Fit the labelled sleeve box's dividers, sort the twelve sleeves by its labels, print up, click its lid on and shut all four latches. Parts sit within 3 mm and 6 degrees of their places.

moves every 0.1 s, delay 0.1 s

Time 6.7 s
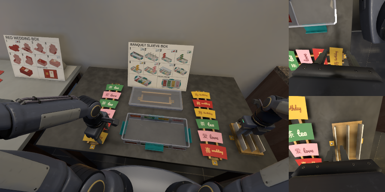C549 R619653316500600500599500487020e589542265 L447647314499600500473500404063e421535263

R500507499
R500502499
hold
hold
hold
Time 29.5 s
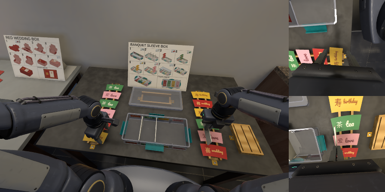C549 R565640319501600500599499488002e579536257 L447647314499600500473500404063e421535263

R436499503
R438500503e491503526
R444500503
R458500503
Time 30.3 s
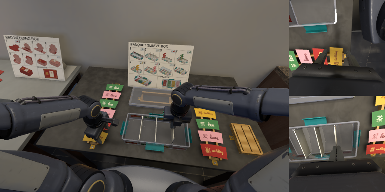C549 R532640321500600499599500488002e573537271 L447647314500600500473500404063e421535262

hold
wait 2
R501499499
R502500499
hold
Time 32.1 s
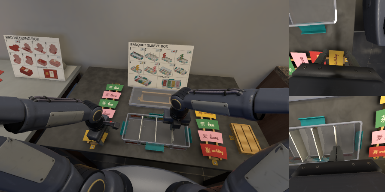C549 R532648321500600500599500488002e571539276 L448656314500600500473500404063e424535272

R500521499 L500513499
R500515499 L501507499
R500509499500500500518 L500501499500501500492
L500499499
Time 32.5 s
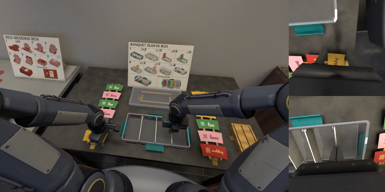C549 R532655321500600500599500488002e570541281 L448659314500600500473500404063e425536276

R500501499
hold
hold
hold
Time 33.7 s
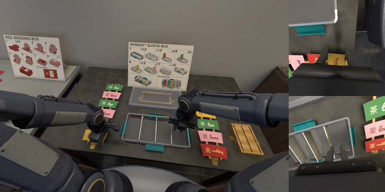C549 R543644317500600501592500461020e575536265 L448655314501600501474501403058e424535271

R544499481500534500540 L526457505504486496500
R546499481500535500540 L540453510506478494500
R545500482500534500534 L550458512506472492500
R545500482500534500500 L555471513507469491500
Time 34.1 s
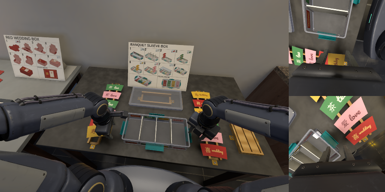C549 R562643309500600501561501421057e578535251 L464637318507599510505510401058e420535261

R546500481499535500500 L557484514508467490500
R545500481499534499500 L556493515509467490500
R543500482500533499500 L555497515508469490500
R542500483500532499500 L555499514508469490500e537495530
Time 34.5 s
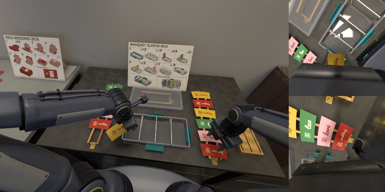C549 R581644301500600500514500401062e578535241 L488632324511596526552517416058e427534271

R542501483500531500500 L556499514509467491500e548495526
R534510486500525500500 L555499514509467491500e555497521
R524519490500518499500 L554499515509468490500
R512520495500510499500 L548499513508471491500
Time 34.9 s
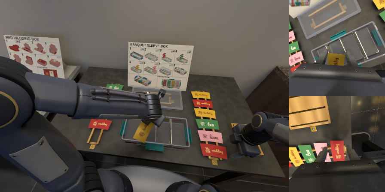C549 R595648296500600500476500403062e578535242 L511632331506590543586516452058e449533281

R504517498 L541499511507475493500
R499509499 L526500507505483495500
R498503499 L513501503503491497500
R498499499 L504502501501496498500
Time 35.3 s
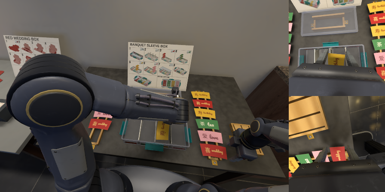C549 R596653295500600501473501404062e579535246 L524632334500586550597512479058e465535282

L501502500
L499502499
hold
hold
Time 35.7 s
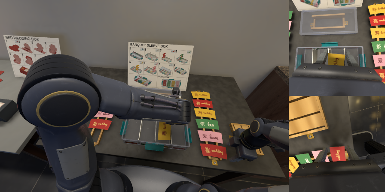C549 R596653295500600501473501404062e579535246 L524633334500586550597511479058e466535282

L499499499
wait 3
R498499499
hold
hold
R499499500
hold
hold
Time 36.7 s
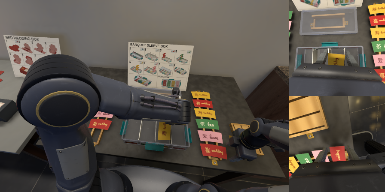C549 R596653295500600501473501404062e579535246 L524633334501586550597511479058e466535282

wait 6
R499500499 L498502500500499500500
R498502499499500500500 L498505501
R498505499 L498512501
R499508499 L498518501499499500500
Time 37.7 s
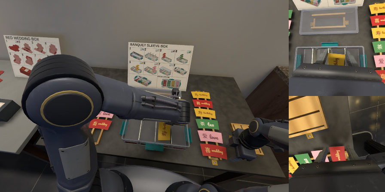C549 R596654295500600500473500404062e580536248 L524636335500587550597511480058e468535283

R499511499 L498523500
R499511499 L498524500
R499508499 L499520499
R499504499 L499514499
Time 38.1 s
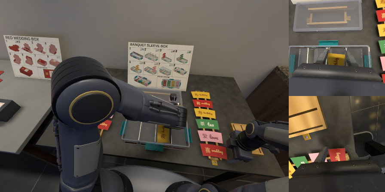C549 R596659295500600500473500404062e581536252 L524646335499587549597512481058e474538285

R499501499 L499507499
hold
hold
hold
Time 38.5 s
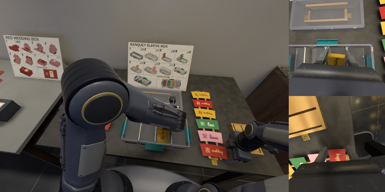C549 R596659295500600500473500404062e581537253 L524648335499587549597511481058e476539285

R499499499500500500492 L499499500500500500510
L499499500500500500508
hold
hold
hold
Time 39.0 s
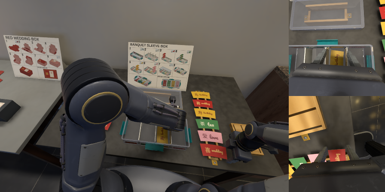C549 R596659295500600500473499404058e581537253 L524648335499587549597512481066e476539285

hold
hold
R499499499500500500495
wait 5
R498491500 L499493499
R495480501501498499500 L498487498
R485466505502494498500 L495487498500503500500
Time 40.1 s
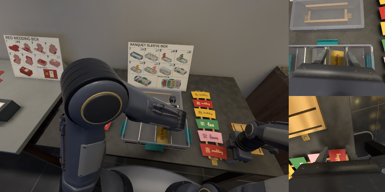C549 R595657295500600500473499404058e580536248 L524646335499587549597512481066e474538285

R472456510503489497500 L489491499499506501500
R458454516504483496500 L477495499497513504500
R447458520505479494500 L465498499495521506497
R440471522506476494500 L455500499493528507500
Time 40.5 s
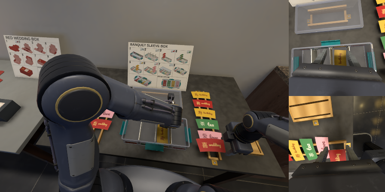C549 R582639301505600506493506400058e577536233 L517643335503589546593515466066e461535286

R439485523506475494500 L450501498492530508500
R441494523506476494500 L449501497492531508500
R443498522506477495500 L450501497492530508500
R443500522506477495500 L450501497492530509500
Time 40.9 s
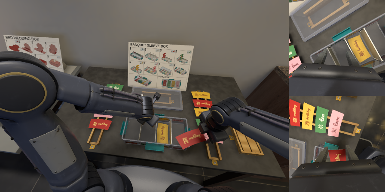C549 R557633311511598517529513405058e578535241 L496643334511594533567517428063e438535285

R443500522506477495500 L450500497492530509500
R442500522506477495500 L449500498492531509500
R439499523507476494500 L446500497492533509500
R439499523507476494500 L446501497492533509500
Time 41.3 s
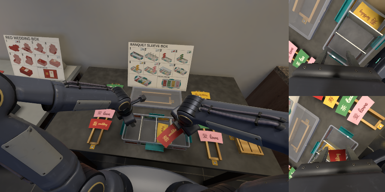C549 R533633321512595529561517422058e572534261 L474644333509598516526513404063e426536280

R439499522507475494500 L447501497492531509500
R437499523507475494500 L454507498493527508500
R438499523507475494500e466510538 L467516498495520506500
R443499521506477494500 L480520499497512504500
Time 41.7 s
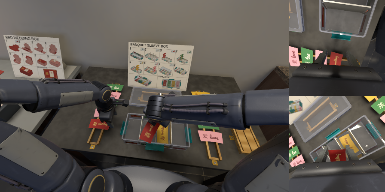C549 R506632331508590542586516451058e557537278 L454646333502600503484503401063e423537280

R450499519505480495500 L492519499499506502500
R462500514504484497500 L498513499
R477501508503490498500
R490501503502495499500
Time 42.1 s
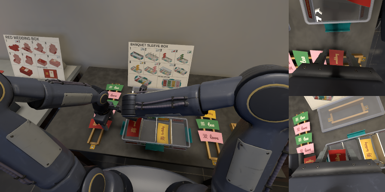C549 R486633339501587549597512477058e547541286 L450653332500600500476500403063e423539284

R497502501
R501502500
hold
L501499499
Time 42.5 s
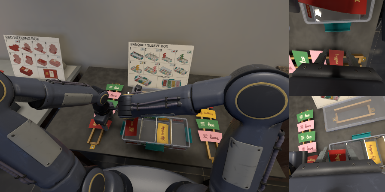C549 R485633339501586550597511480058e546541287 L450653332500600501476501403063e423539284

hold
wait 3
R502500498 L502499499
hold
R502499499
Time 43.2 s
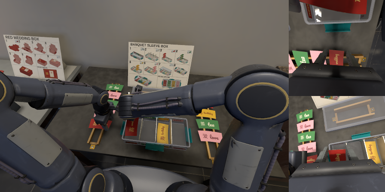C549 R485634339501586550597511480058e547541287 L450653332500600501476501403063e423538284

hold
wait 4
R500503499 L500501499
R500507499500499500500 L500502499
R500513499 L500505499499499500500
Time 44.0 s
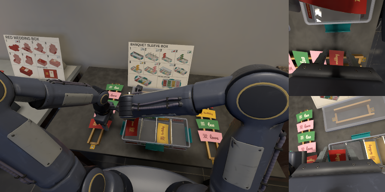C549 R485635339501587550597511480058e546541287 L450653332500600501476501403063e423539285

R501518499499499499500 L500508499
R501522499 L500511499
R501523498 L501511498
R500518498 L501508499
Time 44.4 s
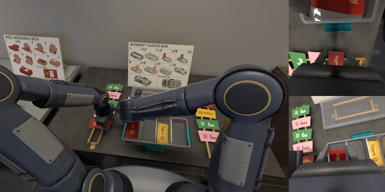C549 R485643339501587549598510481058e542544290 L450657332500600500477500403063e424540289

R501513499 L500505499
R501506499
hold
hold
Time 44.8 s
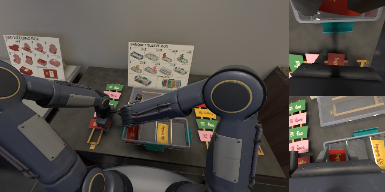C549 R485648339501587549598510481058e540545292 L450660332500600500477500403063e424540290

R501499499501500500510 L501499499500500500492
R501499500501500500508
hold
hold
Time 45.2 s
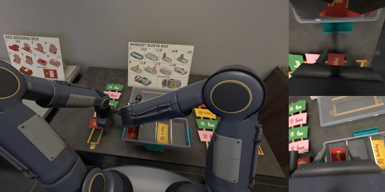C549 R485648339501587550598510481068e540545292 L450660332500600500477500403058e424540290

L501499499500500500495
hold
hold
hold
hold
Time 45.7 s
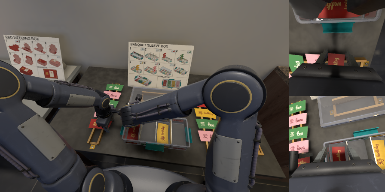C549 R485648339501587550598510481066e540545292 L450659332500600500477500403058e424540290

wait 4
R500493499 L501491500
R501487498 L502480500501498500500
R506487497499502501500 L507466500503492498500
R513490496498505502500 L514456501504485496500
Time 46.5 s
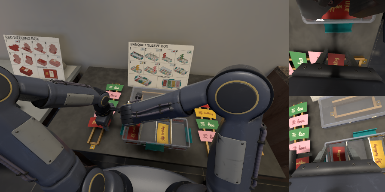C549 R486644339501587549597510480066e543543290 L451651332501600502482502402058e423538282

R528495494497510503500e521495494 L521453502506478494500
R543499491496516504497e528493490 L526457503507472493500
R556500488495521506500 L528470504508469492500
R563500486494524506500 L528483505508467491500
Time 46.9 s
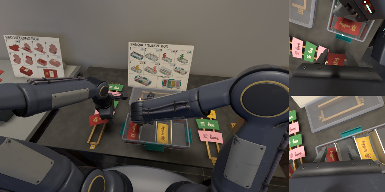C549 R503643335505590544590515458066e554540285 L461634334508599514522512403058e422535269

R564501486493524506500 L527494504508468491500
R565501485493525506500 L527497505509467491500
R563501485493525506500 L526499504509468491500
R561501486493524506500 L524499504508469491500
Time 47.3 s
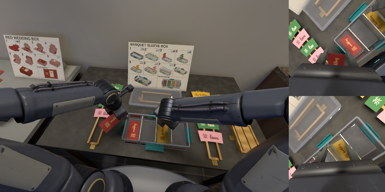C549 R530643329510594531567517427063e569537272 L472633337510594531566517427058e423535269

R560501486494523506500 L523498504508469492500
R561500486494523506500 L524498503508469492500
R562500485493524506500 L521499503508472492500
R562500485493525506500 L517499502506477493500
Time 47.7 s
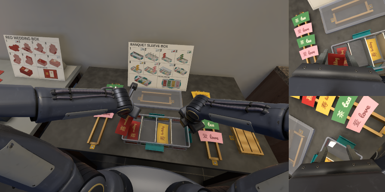C549 R557644323509598518535514408063e578536259 L482632339504589545592515464058e428535276

R562500486494525506500 L510500501504484495500
R562500485494525506500 L505501500502492498500
R561500485493524506500 L501503499501497499500
R557501487494522505500 L500502499
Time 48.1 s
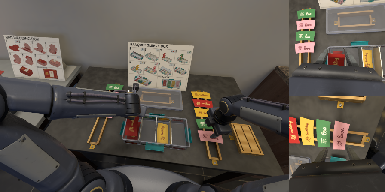C549 R583644317504600506498506400063e581536253 L485633339500587549597512479058e431534279

R547509489495519504500
R533518491496514503500
R518520495498507501500
R507518498499503500500
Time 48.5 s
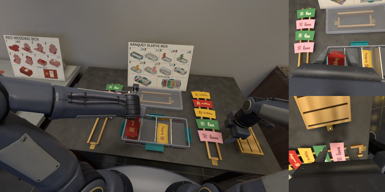C549 R599651314499600500477500403063e584539258 L485633339501587549597511479058e431534279

R501511499
hold
hold
hold
hold
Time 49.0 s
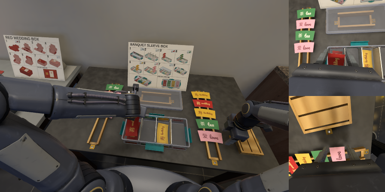C549 R599654314499600500476499403063e585539261 L485633339500587549597511479058e431534279

hold
R498499500 L499500500
hold
hold
hold
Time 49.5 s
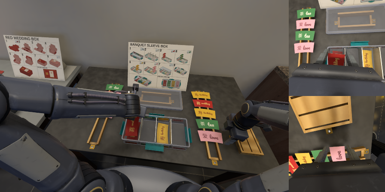C549 R599654314499600500476499403063e585539261 L485633339500587549597511479058e431534279

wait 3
R499500499 L498502499500499500500
R499502499 L498506499500498500500
R499505499 L498513499
R499508499 L499519500500499500500
R499509499 L499523499
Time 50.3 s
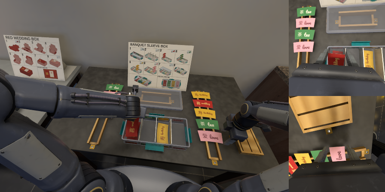C549 R598655314499600500476499403063e585540262 L484638339499587549597512481058e434535283

R500509499 L499524499
R500507499 L499519499
R500505499 L500513498500500499500
L500506499
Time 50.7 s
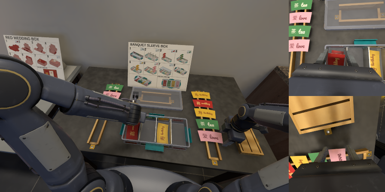C549 R598659314499600500476499403063e586541265 L484647339499587549598511481058e439536289

L499502499
hold
hold
R499499499501500500492 L500499499500500500510
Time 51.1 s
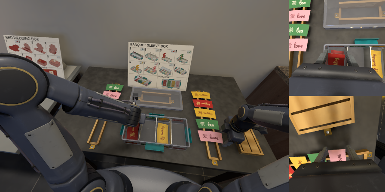C549 R599659314499600500476499403063e586541265 L484648339500587549598511481058e439536289

L500499499500500500508
hold
hold
R500500500500500499495
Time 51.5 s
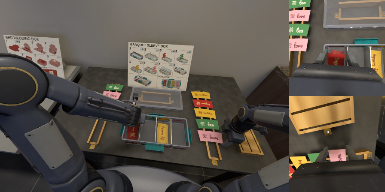C549 R598659314499600500476500403058e586541264 L484648339500587549598511481066e439536289

hold
R499500499500500500500
hold
hold
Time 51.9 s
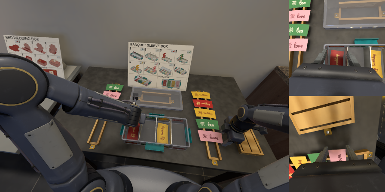C549 R598659314500600500476500403058e586541264 L484648339500587549598511481066e439536289

hold
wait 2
R499491500 L499493499
R497480500501498499500 L499487500
R490465502503492497500 L498486500500502501500
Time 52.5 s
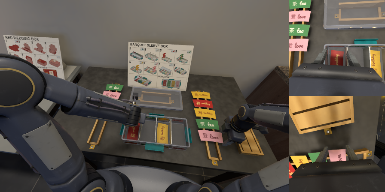C549 R598656314500600501477501403058e585540261 L484645339500587549598511481066e437536287

R482455505504485495500 L496490501499505502500
R473452508506478493500 L491495503497512503500
R467456510508473492500 L486499505495519504497
R465468510509471492500 L483500506494524506500
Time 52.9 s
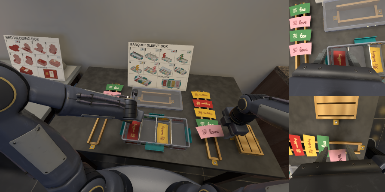C549 R587636317508599511509511401058e579535245 L481643341504589544592514464066e432536284

R465481510508472492500 L481500507493527507500
R465491511508472491500 L480500507492529508500
R465496511509472492500 L479500507493529508500
R463498511510470492500 L477500507492531508500e484507506
